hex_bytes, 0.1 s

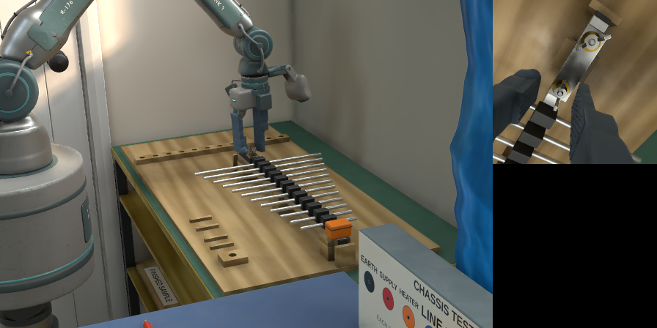R -1 610 1860, 0 100 0, 83 0 56, 37. Base. Camera 707, -2 33 94, 100 5 0

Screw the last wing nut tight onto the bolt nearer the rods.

82C7FD8008057FC57096E800800800
